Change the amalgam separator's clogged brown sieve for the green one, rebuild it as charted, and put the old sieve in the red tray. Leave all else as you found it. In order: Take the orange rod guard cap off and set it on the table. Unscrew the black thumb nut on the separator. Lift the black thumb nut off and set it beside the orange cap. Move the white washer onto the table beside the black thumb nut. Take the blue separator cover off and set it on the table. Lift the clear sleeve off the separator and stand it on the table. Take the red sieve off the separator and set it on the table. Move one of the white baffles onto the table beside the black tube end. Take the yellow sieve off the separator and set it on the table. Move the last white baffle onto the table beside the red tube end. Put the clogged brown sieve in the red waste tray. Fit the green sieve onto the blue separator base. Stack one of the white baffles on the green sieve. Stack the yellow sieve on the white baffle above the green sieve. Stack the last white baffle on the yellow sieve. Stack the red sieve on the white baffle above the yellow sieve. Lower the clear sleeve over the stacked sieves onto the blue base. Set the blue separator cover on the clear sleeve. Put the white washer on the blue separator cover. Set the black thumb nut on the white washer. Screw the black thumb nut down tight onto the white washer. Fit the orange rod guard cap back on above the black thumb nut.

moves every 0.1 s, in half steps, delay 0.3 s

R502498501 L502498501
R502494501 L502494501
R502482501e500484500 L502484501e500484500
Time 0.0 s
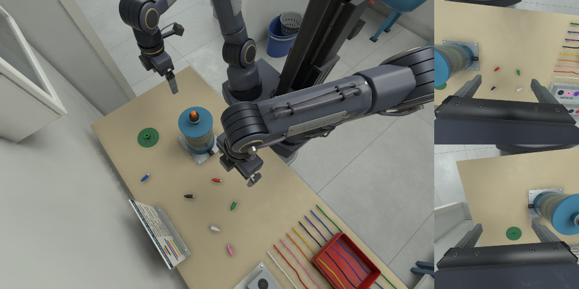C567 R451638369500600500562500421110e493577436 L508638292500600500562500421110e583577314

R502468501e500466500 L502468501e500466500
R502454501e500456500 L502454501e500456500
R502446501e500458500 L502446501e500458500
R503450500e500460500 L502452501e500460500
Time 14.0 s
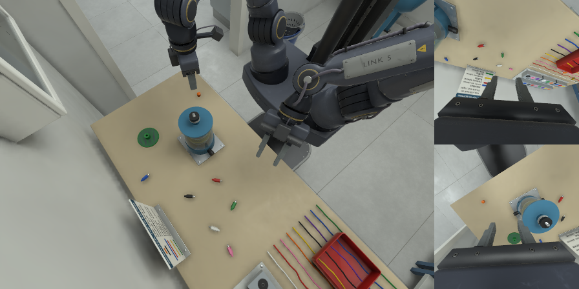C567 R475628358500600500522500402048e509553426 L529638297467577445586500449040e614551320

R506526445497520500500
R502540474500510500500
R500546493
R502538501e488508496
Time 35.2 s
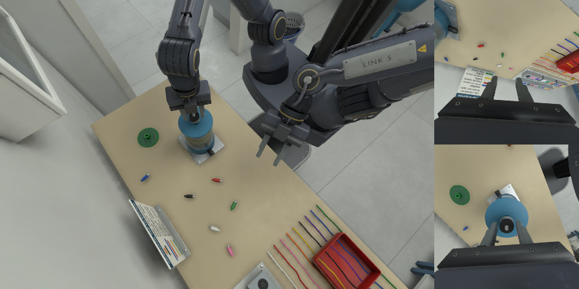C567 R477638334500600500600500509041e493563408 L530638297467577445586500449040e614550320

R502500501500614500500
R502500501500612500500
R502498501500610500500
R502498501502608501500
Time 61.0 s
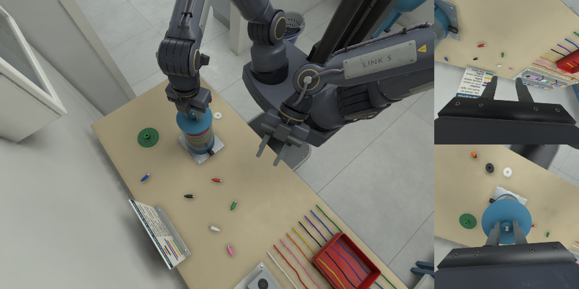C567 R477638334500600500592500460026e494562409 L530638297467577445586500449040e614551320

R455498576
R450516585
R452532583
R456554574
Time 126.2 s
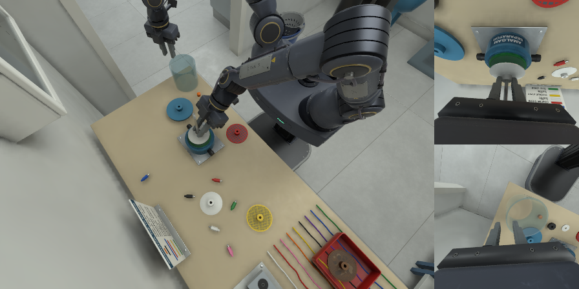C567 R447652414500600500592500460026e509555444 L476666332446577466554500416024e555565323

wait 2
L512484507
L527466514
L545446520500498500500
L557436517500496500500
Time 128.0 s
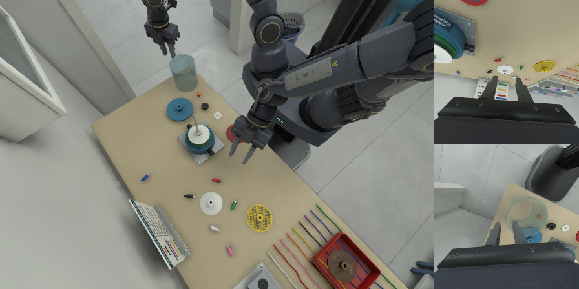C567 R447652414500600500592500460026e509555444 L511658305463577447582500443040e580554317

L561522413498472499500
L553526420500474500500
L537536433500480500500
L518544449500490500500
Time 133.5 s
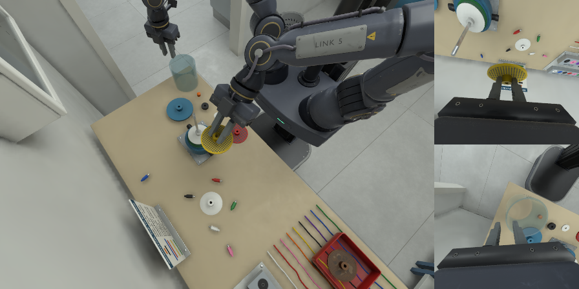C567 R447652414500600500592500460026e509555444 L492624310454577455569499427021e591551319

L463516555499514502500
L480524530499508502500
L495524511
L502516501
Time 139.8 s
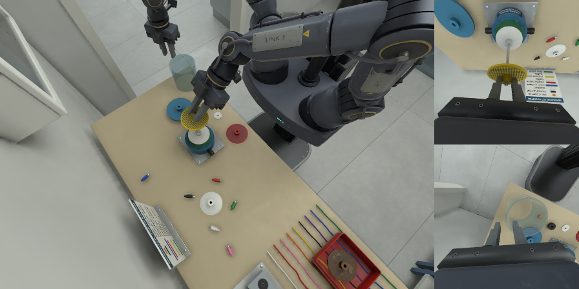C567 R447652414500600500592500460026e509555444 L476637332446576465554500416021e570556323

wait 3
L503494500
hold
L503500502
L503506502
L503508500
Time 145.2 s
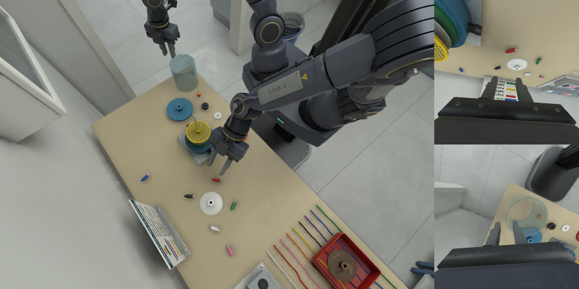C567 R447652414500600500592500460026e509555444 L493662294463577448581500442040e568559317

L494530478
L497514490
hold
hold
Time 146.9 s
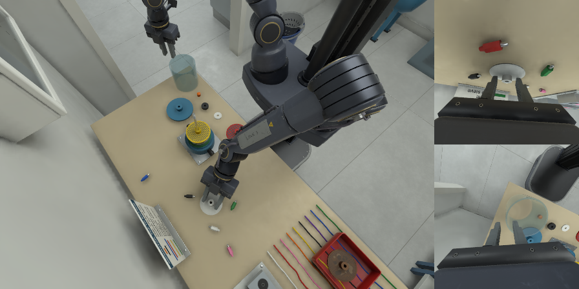C567 R447652414500600500592500460026e509555444 L488683273467577445586500449040e552574307

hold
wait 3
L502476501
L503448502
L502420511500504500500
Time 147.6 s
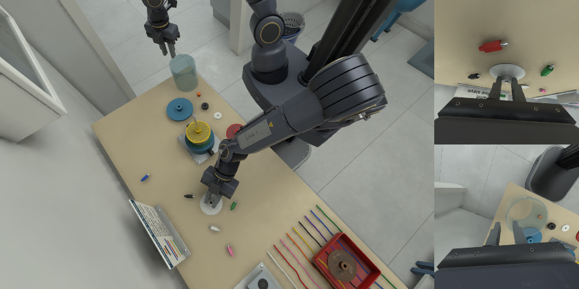C567 R447652414500600500592500460026e509555444 L487683273467577445586500449021e552574307

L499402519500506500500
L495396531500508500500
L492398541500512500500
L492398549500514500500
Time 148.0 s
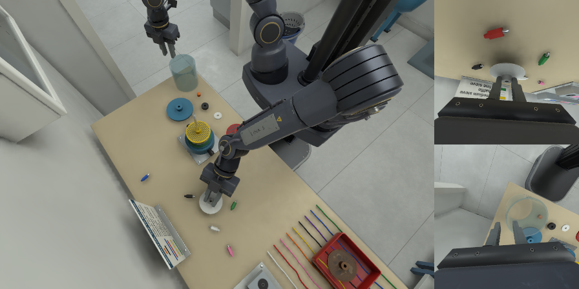C567 R447652414500600500592500460026e509555444 L488676273467577445586500449021e558569309

L492400551500514500500
L490404555500516500500
L488404561500518500500
L488416571500518500500
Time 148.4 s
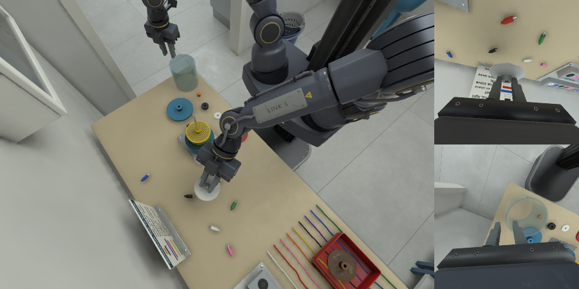C567 R447652414500600500592500460026e509555444 L486651282462577448581500441021e571559312

L486426581500518500500
L483444591500518500500
L482462603500520500500
L480480609499520502500
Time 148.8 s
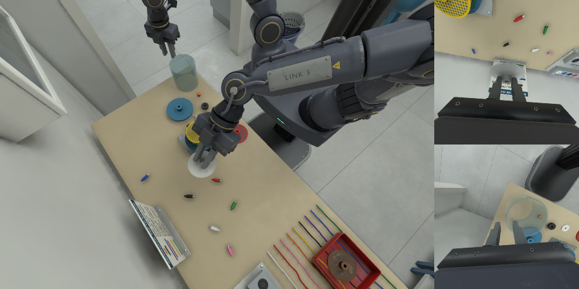C567 R447652414500600500592500460026e509555444 L483631296456577454572500431021e580555315

L482492606500520503500
L485506588502516501500
L489516566500512500500
L493524540500508500500
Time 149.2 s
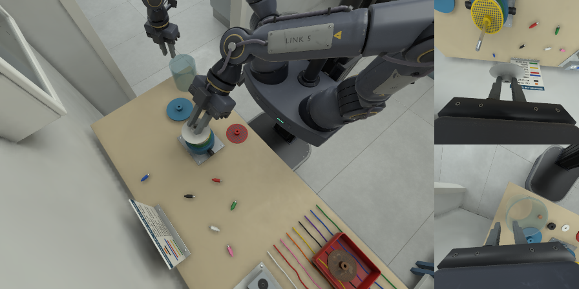C567 R447652414500600500592500460026e509555444 L479623317450577460562500421021e580553320

L501526513
L504516501e492504494
L504504501
hold
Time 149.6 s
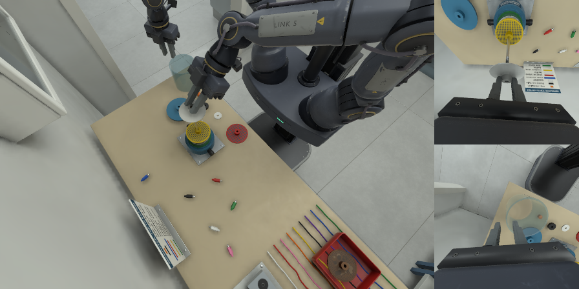C567 R447652414500600500592500460026e509555444 L476626332446576465554500416021e575554324

hold
hold
L504502498
L504508498
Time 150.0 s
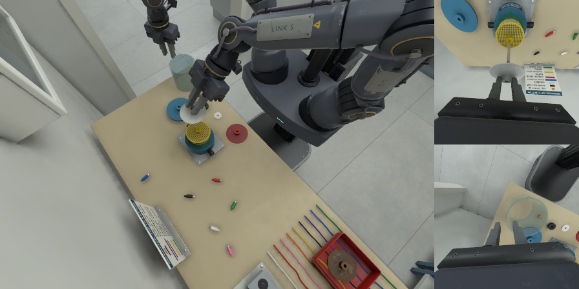C567 R447652414500600500592500460026e509555444 L476628333446577465554500416021e574554323

L504510498
L503510500
L503510500
L503510500
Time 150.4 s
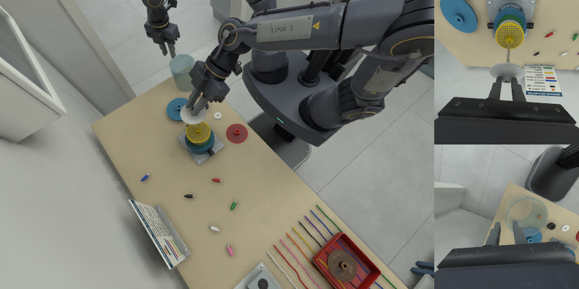C567 R447652414500600500592500460026e509555444 L476629333446577465554500416021e574554323

L503510500
L503510500
L503510500
L503510500
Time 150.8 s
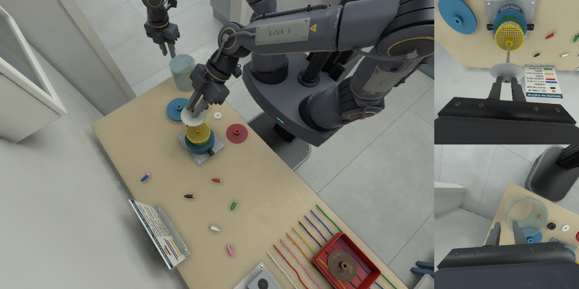C567 R447652414500600500592500460026e509555444 L476632332446577465554500416021e573554323

L503510500
L503510500
L504510501
L504510501
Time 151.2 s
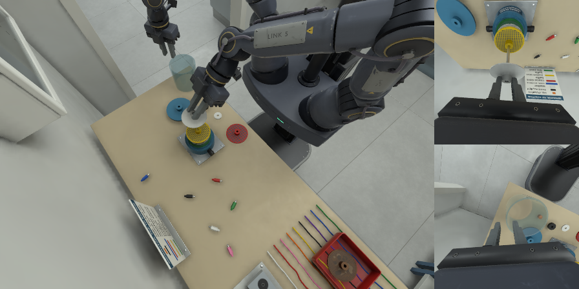C567 R447652414500600500592500460026e509555444 L476634332446577465554500416021e572555324

L503508500
hold
hold
L503520500
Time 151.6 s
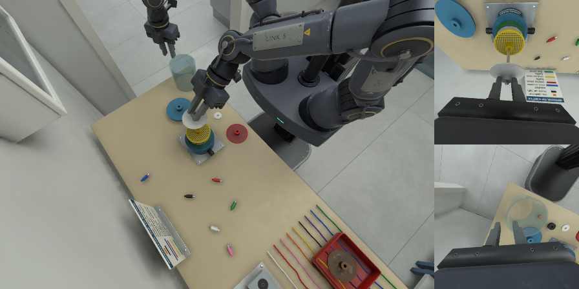C567 R447652414500600500592500460026e509555444 L476637333446577465554500416021e571555324

L503544500
L503566500
L503574500
L504562501
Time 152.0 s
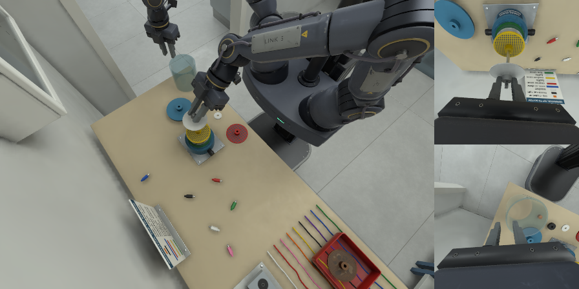C567 R447652414500600500592500460026e509555444 L476640332446577465554500416021e570556324

L504538501500500500519
L503518500
hold
hold
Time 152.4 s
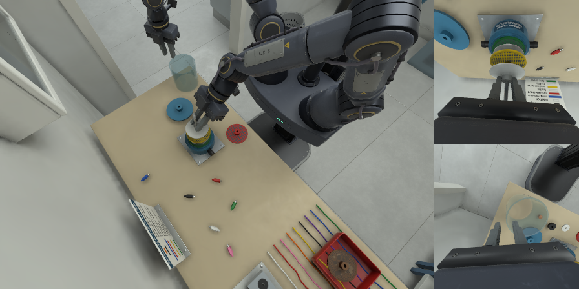C567 R447652414500600500592500460026e509555444 L476654333446577465554500416021e562559327

hold
hold
hold
hold
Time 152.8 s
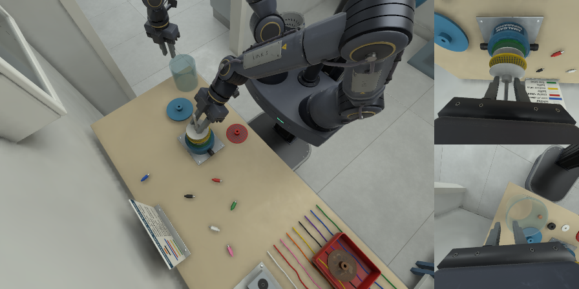C567 R447652414500600500592500460026e509555444 L476656332446577465554500416032e561559327

L514482508
L528464516
L548446525
L562442533
L578464535500502500500
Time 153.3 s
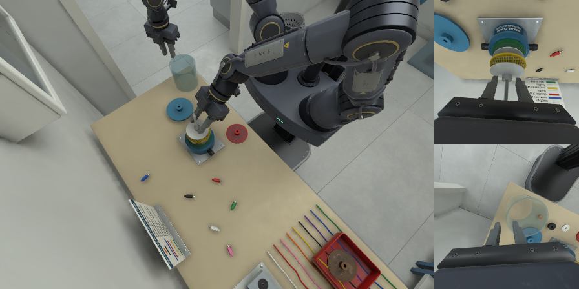C567 R447652414500600500592500460026e509555444 L477653334446577465554500416040e562559327

L588500529500504500500
L588530525
L591552522500504500500
L586560518e501498508
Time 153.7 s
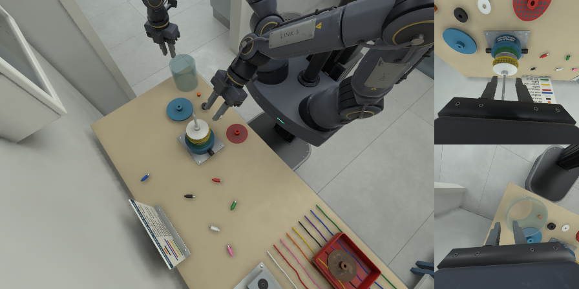C567 R447652414500600500592500460026e509555444 L491645340445576466553500415040e575553328

L587562519501504498500
L581560517501504498500
L572560513500504500500
L541560505
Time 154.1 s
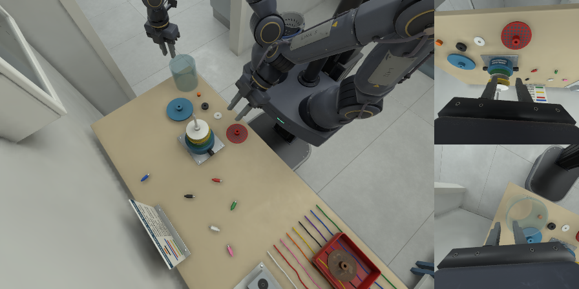C567 R447652414500600500592500460026e509555444 L510656345444576467550500414040e580551330

L508554496
L491544491
L488530489
L493514492
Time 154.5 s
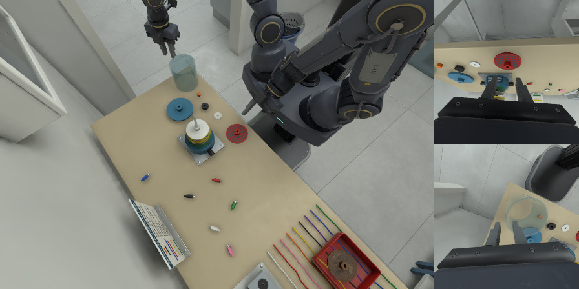C567 R447652414500600500592500460026e509555444 L522669347443576469548500412040e572553335

hold
hold
L495508496
L487520491
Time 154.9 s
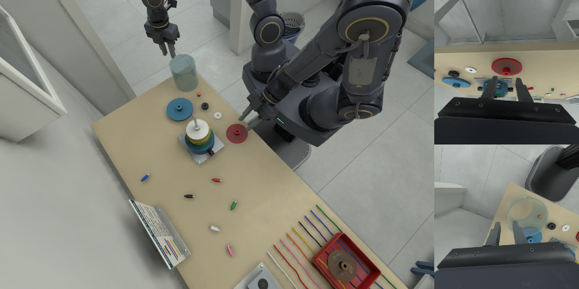C567 R447652414500600500592500460026e509555444 L519675345444577469548500413040e562557336

L478532486
L475538484
L479532485
L485524489
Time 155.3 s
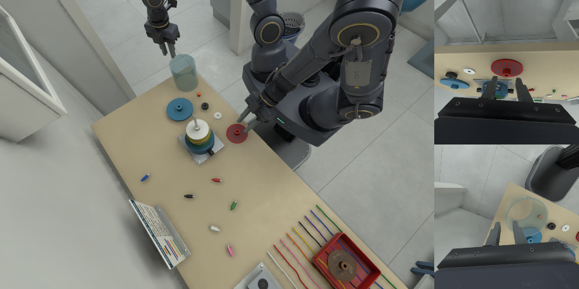C567 R447652414500600500592500460026e509555444 L517678344444577469548500413040e559559336

L494510495
hold
hold
L503500500500500500460
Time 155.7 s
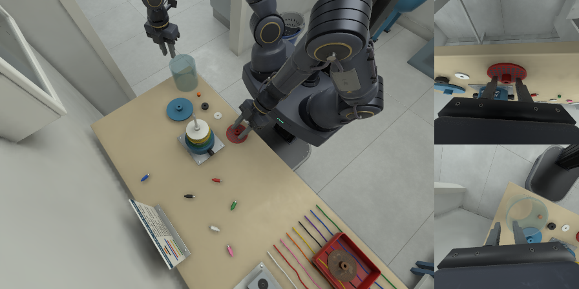C567 R447652414500600500592500460026e509555444 L512684341444577469549500413040e551565334

hold
hold
hold
hold
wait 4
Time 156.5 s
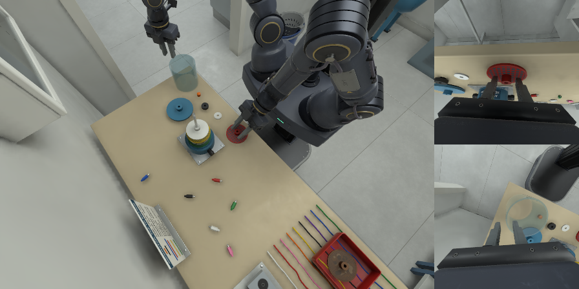C567 R447652414500600500592500460026e509555444 L512684341444577469549500413040e550566334

hold
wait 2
L503476500
L502450501
L498422499e591440494
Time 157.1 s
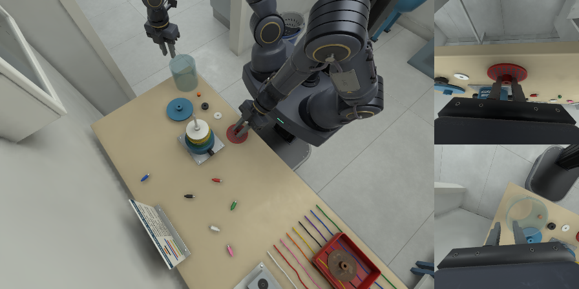C567 R447652414500600500592500460026e509555444 L512684341444577469549500413021e550566334

L492404497e613438491
L486394495
L481392496
L478392494500498500500
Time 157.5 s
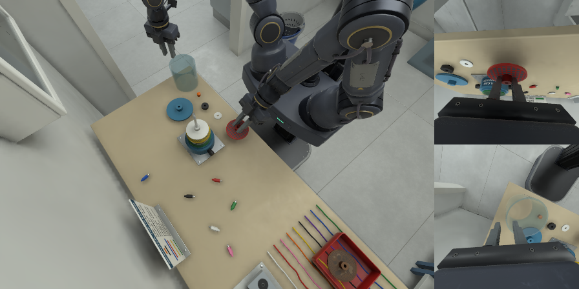C567 R447652414500600500592500460026e509555444 L512672341444577469548500413021e562558333

L476396492
L471398492500498500500
L463398490500498500500
L451410486500496500500
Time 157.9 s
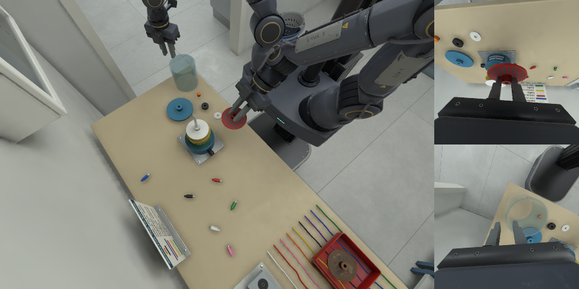C567 R447652414500600500592500460026e509555444 L507649340444577469549500413021e585550328

L433424483
L417452479497496500500
L406476476
L419500478499496502500
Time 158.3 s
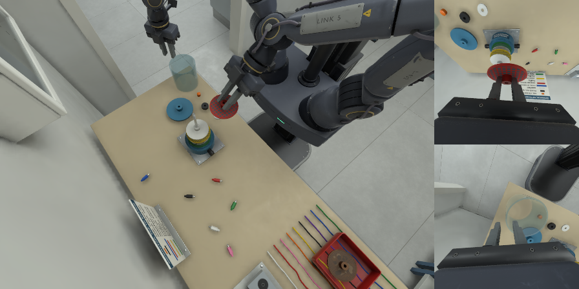C567 R447652414500600500592500460026e509555444 L497628337445577468551501414021e593549325

L440514484
L469522492
L491524496
L501516498
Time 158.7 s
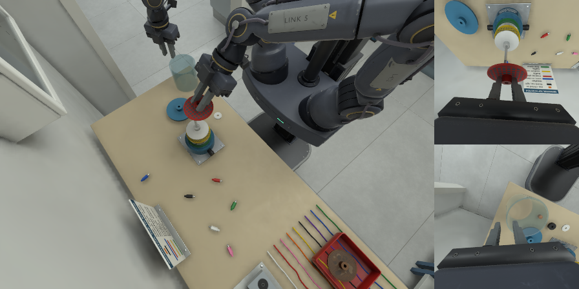C567 R447652414500600500592500460026e509555444 L479625333446577466554500416021e580551326

hold
hold
hold
L504502501
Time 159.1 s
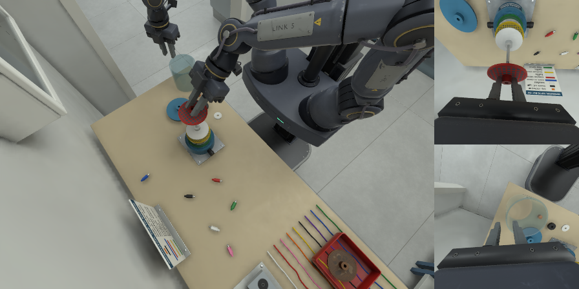C567 R447652414500600500592500460026e509555444 L476629332446577465554500416021e575553326

L504506501
L503508500
L503510500
L504510501
L504510501
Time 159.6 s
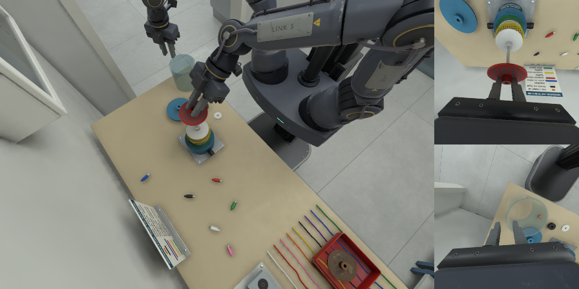C567 R447652414500600500592500460026e509555444 L476630332446577466553500415021e575553327

L503510500
L503510500
L503510500
L503510500
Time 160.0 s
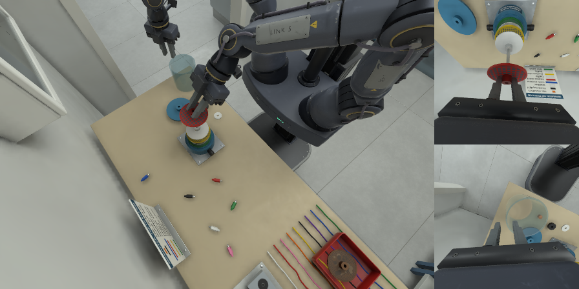C567 R447652414500600500592500460026e509555444 L476632333446577466553500416021e574553327

L503510500
L503510500
L503510500
L504510501
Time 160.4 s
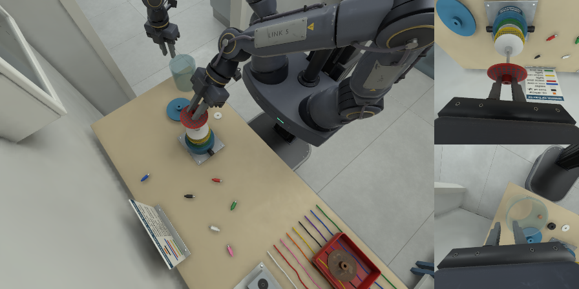C567 R447652414500600500592500460026e509555444 L476635332446577466553500416021e573554327

L504508501
L503506500
hold
hold
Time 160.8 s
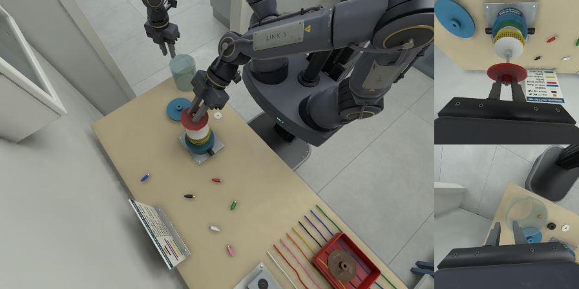C567 R447652414500600500592500460026e509555444 L476638333446577466553500415021e571554328

hold
L503514500
L503532500
L503546500
L503550500
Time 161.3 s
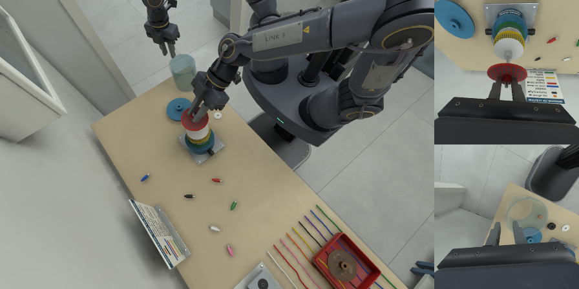C567 R447652414500600500592500460026e509555444 L476638332446577466553500415021e571554328

L504542501
L504528501500500500519
L504514501
L503504500
